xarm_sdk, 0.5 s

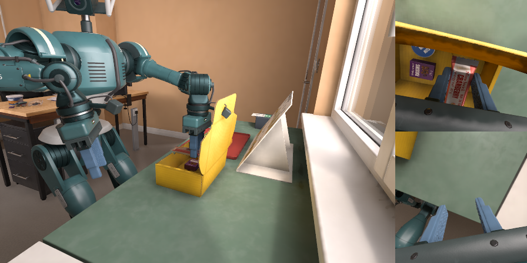R 370 -306 139, 17 14 -98, 59 -81 -2, 48. L 507 -47 110, 1 0 -100, -1 -100 0, 35. Base. Camera 765 -640 380, -38 87 -30, 91 41 3
right.set_servo_cartesian([369.7, -305.6, 139.0, -179.0, -12.6, 35.8])
right.set_gripper_position(371)
left.set_servo_cartesian([506.5, -46.5, 109.8, 179.7, -0.3, -0.5])
left.set_gripper_position(270)
base.move(0.0, 0.0, 0.0)

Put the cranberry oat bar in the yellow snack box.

right.set_servo_cartesian([369.5, -305.7, 138.8, -179.0, -12.6, 35.8])
left.set_servo_cartesian([507.0, -46.7, 46.6, 179.7, -0.3, -0.5])
left.set_gripper_position(209)
base.move(0.0, -0.1, 0.0)
